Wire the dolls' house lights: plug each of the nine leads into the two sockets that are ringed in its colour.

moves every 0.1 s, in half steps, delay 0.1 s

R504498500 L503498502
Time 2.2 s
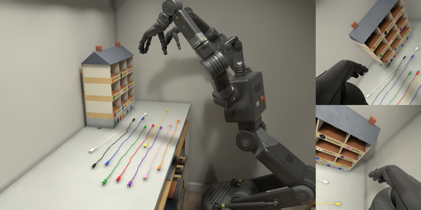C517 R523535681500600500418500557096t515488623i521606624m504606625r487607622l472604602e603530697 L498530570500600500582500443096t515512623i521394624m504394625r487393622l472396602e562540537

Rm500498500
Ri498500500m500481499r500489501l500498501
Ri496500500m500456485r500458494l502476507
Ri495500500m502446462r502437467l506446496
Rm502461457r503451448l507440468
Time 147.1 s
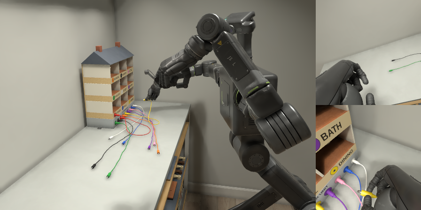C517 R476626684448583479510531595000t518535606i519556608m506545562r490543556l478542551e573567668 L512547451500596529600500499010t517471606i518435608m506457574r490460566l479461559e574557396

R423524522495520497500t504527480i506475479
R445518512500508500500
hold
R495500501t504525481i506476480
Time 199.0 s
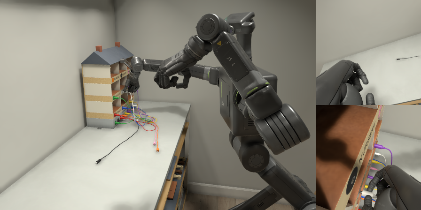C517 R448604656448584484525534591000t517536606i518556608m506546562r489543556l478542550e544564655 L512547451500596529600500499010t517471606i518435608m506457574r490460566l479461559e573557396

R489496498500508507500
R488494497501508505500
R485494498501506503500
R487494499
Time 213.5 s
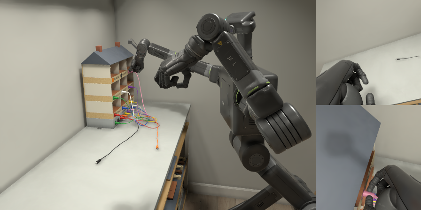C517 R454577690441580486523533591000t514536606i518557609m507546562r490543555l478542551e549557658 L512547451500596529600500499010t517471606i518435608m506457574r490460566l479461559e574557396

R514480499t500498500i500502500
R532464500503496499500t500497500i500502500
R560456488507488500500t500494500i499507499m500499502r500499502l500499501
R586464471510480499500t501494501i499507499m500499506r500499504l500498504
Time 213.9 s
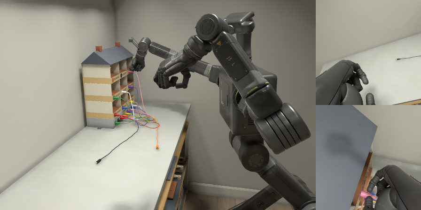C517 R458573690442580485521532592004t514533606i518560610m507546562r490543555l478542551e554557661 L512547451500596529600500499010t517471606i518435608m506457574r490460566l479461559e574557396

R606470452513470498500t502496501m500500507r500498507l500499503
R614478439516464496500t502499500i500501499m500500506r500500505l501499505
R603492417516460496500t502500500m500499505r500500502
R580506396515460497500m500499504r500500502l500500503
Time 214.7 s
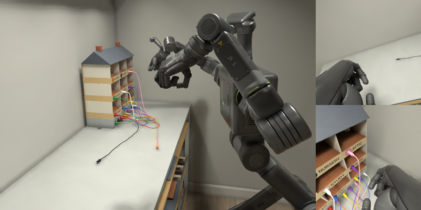C517 R486573657451584477479514597011t517529606i517566608m507543573r490541564l478539559e581563669 L513547451500596529600500499010t517471606i518435608m506457574r490460566l479461559e574557396

R472550373502474501500r500499501e457494494
R473548374502474501500r500499501e451492493
R474548377503474502500e441492489
R473550374503476502500
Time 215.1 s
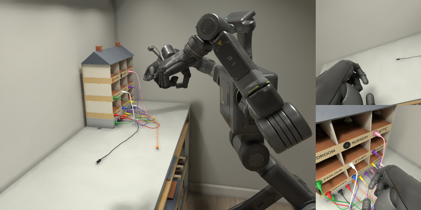C517 R481583631455584471462512592011t517529606i517566608m507543574r490540566l478540559e571562667 L512547451500596529600500499010t517471606i518435608m506457574r490460566l479461559e574556395

R472548373503476502500
R471548375502474501500
R468550380502474501500
R462550381503476502500e407508453
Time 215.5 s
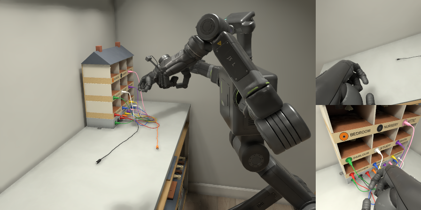C517 R476593605460585465447509584011t517529606i517566608m507543574r490540566l478540559e554563661 L512547451500596529600500499010t517471606i518435608m506457574r490460566l479461559e574557396

R455548382502476504500e408508447
R448548382502474504500
R444548385502474504500
R442550388502476504500
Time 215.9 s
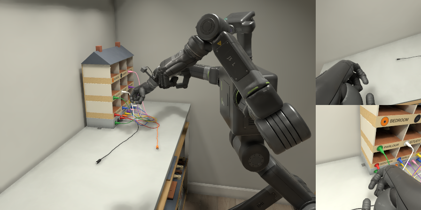C517 R467603582465585461433506574011t517529606i517566608m507543574r490540566l478540559e536566649 L512547451500596529600500499010t517471606i518435608m506457574r490460566l479461559e574557396

R440550387502476504500e426526425
R439548389502476504500e431522419
R439548389501476505500e440524417
R439548389500474504500e446528413
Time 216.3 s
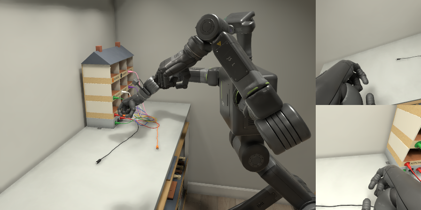C517 R455613558470585457421504562011t517529606i517566608m507543574r490540566l478540559e522571633 L512547451500596529600500499010t517471606i518435608m506457574r490460566l479461559e574557396

R440550392501476503500e452530410
R441552394501476505500e457530406
R447562405501480505500
R455570421501484503500
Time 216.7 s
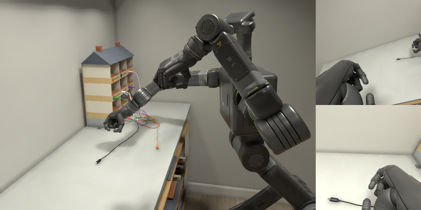C517 R443625536476585453412501547011t517529606i517566608m507543574r490540566l478540559e513577614 L512547451500596529600500499010t517471606i518435608m506457574r490460566l479461559e574557396

R469572445501490503500
R482566471501494503500
R493540492
R497516501
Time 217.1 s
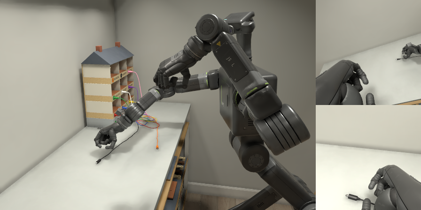C517 R438638525478585452409500541011t517529606i517566608m507543574r490540566l478540559e512585605 L512547451500596529600500499010t517471606i518435608m506457574r490460566l479461559e573557396

hold
hold
hold
hold
hold
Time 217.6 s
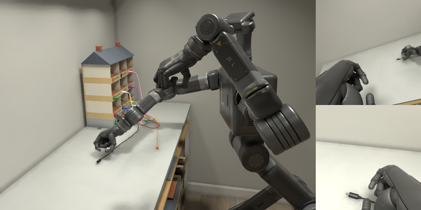C517 R437639525478585452409500541011t517529606i517566608m507543574r490540566l478540559e512585605 L512547451500596529600500499010t517471606i518435608m506457574r490460566l479461559e574557396

R501496505e499492502
hold
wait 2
R502498504
hold
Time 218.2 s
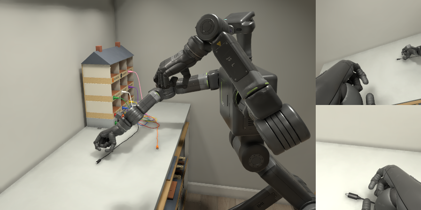C517 R437639526478585452409500541011t517529606i517566608m507543574r490540566l478540559e512584605 L512547451500596529600500499010t517471606i518435608m506457574r490460566l479461559e574557396

R498504492500498500500
R487516470498494499500
R483526458498492499500
R486530464500492500500
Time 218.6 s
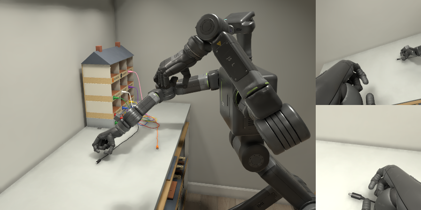C517 R435643520481585451407501538011t517529606i517566608m507543574r490540566l478540559e511586600 L512547451500596529600500499010t517471606i518435608m506457574r490460566l479461559e574557396

R491530479
R498528492
R501518498
R502508501
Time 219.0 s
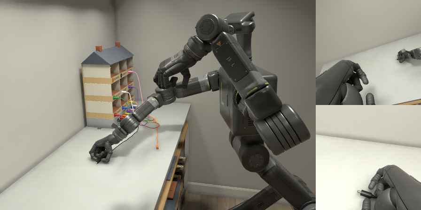C517 R434648518481585451407500536011t517529606i517565608m507543574r490540566l478540559e512589595 L512547451500596529600500499010t517471606i518435608m506457574r490460566l479461559e574557396

hold
hold
hold
Rt500505500i500495500
hold
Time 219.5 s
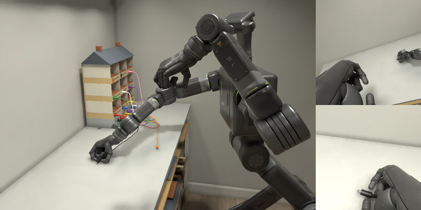C517 R434648518481585451407500536007t518531606i518563608m507543574r490540566l478540559e512590595 L512547451500596529600500499010t517471606i518435608m506457574r490460566l479461559e574557396

Ri501495500
Ri501495500
Ri501495500
Rt499502500i500495500
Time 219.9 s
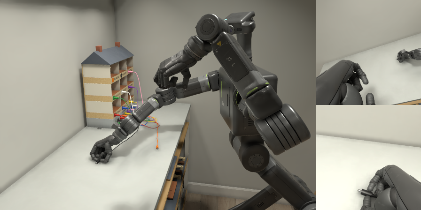C517 R434648518481585451407500536002t518534606i519558608m507543574r490540566l478540559e512590595 L512547451500596529600500499010t517471606i518435608m506457574r490460566l479461559e574557396

Rt500503498i500496498
Rt502515492i503486491m500500497r500500498l501500498
Rt503524484i505478483r500500497
Rt504526482i506476481m500500497r500500497l501500497
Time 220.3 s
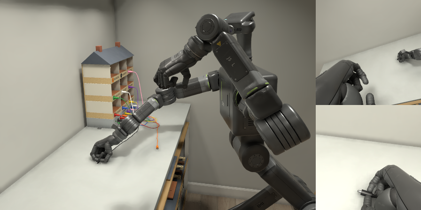C517 R434648518481585451407500536000t518535605i519556607m507543572r490540564l479540558e512590595 L512547451500596529600500499010t517471606i518435608m506457574r490460566l479461559e574557396

R502490501m500500497r500500497e497488501
R502472501m500500497r500500497l500500498
R501444503t503524483i505477482m500500497r500500497l500500498
R503418506t503520487i505480486m500500497r500500497l500500498
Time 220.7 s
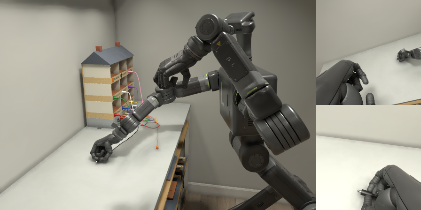C517 R434641518481585451407500537000t518536606i519557608m507543568r490540560l479540555e511587596 L512547451500596529600500499010t517471606i518435608m506457574r490460566l479461559e573557396

R514404524498504499500t502516490i504483489m500500497r500500497l500501498e494448538
R531402555497512498500t502512493i503487492m500500497l500501498e502446565
R545412586498520496500t501513492i503486491m500500497r500501497l500501498e512452588
R556428604498524496500t502516490i504484489l500501498e522462598
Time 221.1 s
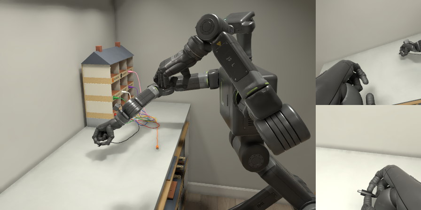C517 R439625527478585451410501543000t518536606i518556608m507543564r491540557l479541552e511577608 L512547451500596529600500499010t517471606i518435608m506457574r490460566l479461559e574557396

R559438610498524496500t502519488i504481487m500501498e531468599
R560442613498526496500t503521486i505479485r499502499l500501499e537470595
R561442614497526494500t503523484i505477483m500501499e543468589
R561442614497528494500t504526481i506475480e548468585
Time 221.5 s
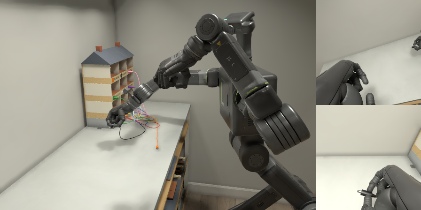C517 R450614549472584454419504558000t518536606i519556608m507544562r490542556l478542551e518571628 L512547451500596529600500499010t517471606i518435608m506457574r490460566l479461559e574557396

R560442616499528495500r500501500e555470585
R559444615499526495500e559472578
R560444613499526495500e564472576
R561444614498526496500e570474570
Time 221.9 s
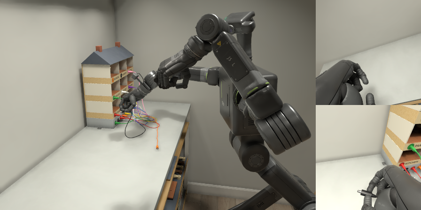C517 R463601574465584459433508574000t518536606i518556608m507545562r490543556l478542551e530565644 L512547451500596529600500499010t517471606i518435608m506457574r490460566l479461559e574557396

R560444616496528495500e577478570
R557442618496528495500e581478563
R550442617497526494500e581484556
R542442619498526496500e584486551
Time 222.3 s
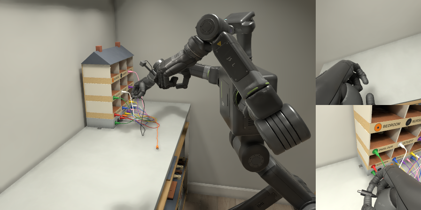C517 R473590597461585464448512584000t518536606i518556608m507545562r490543556l478542551e546561657 L512547451500596529600500499010t517471606i518435608m506457574r490460566l479461559e574557396

R536444622498528496500e580486541
R530444624498528496500
R526444623495526497500
R524446622495526497500t503522484i505478483m500501500
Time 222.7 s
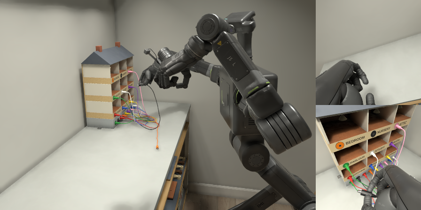C517 R479580619457584469462515592000t518536606i518556608m507545562r490543556l478542551e562559664 L512547451500596529600500499010t517471606i518435608m506457574r490460566l479461559e574557396

R512448623495532497500t503518488i505481487m500501498r500501498l500501499
R494458619491540495500t502514491i503485490
R467474606485548494500t502513492i503486491m500500499r500501499
R441496582480554495500t502516490i504484489m500500501r500500501l500499501
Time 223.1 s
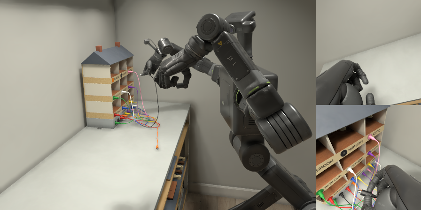C517 R477571645451584475492524597000t518536606i519556608m507546561r490544554l478543550e566559666 L513547451500596529600500499010t517471606i518435608m506457574r490460566l479461559e574557396

R421514561480556495500t502519488i504481486e430484473
R410524545484550495500t503521485i505480484
R411526534489536498500t504524483i506478482m500500501l501500500
R423528522496518500500t504526481i506476479
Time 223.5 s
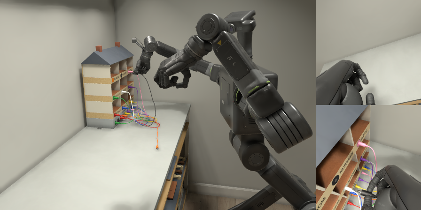C517 R460576654447583481521534591000t518536606i519556608m507546562r490544555l478542550e552556660 L512547451500596529600500499010t517471606i518435608m506457574r490460566l479461559e575556395

R445520512
R472508505
R493502500
Rt503522484i505478483
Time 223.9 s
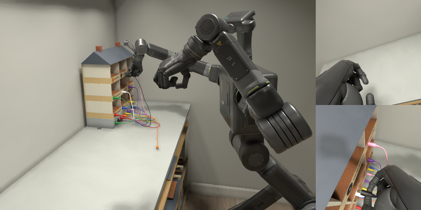C517 R454578655447583482522534591000t518536606i519556608m507546562r490544555l478542550e546557656 L512547451500596529600500499010t517471606i518435608m506457574r490460566l479461559e575556395

Rt502519488i504481487m500500498r499501499l500500499
Rt502514491i503485490r499501498
Rt502512493i503487492m500500499r500500499
Rm500500501
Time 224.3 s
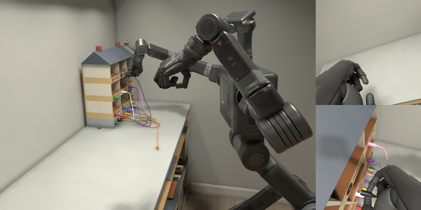C517 R454578655446583482522534591000t518536606i518556608m507546561r490544554l478542549e547557657 L512547451500596529600500499010t517471606i518435608m506457574r490460566l479461559e575556395

R499500497
hold
Ri503488492r500500501l500500501
hold
